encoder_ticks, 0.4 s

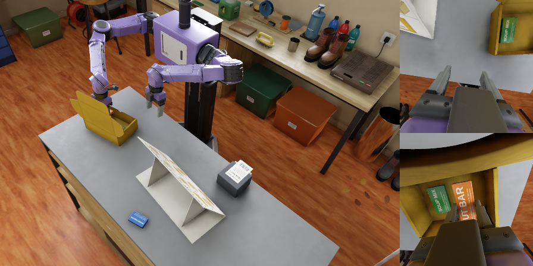R joints 97 19 73 77 -60 -86 70, 581 -55 905, 11 2 -99, 22 -98 0, 39. L joints 135 50 52 125 -51 -84 89, 428 179 1002, 14 0 -99, 0 -100 0, 71. Torso joints 741. Base. Camera 1099 1035 2065, -51 -42 -75, -69 73 6
3150,2267,2879,2929,1369,1066,2844,39,3586,2621,2637,3476,1471,1089,3060,71,741,0,0,2048

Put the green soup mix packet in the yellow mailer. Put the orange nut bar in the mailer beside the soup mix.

3083,2247,2866,2891,1303,1125,2819,37,3592,2622,2639,3475,1480,1083,3059,71,737,0,0,2048
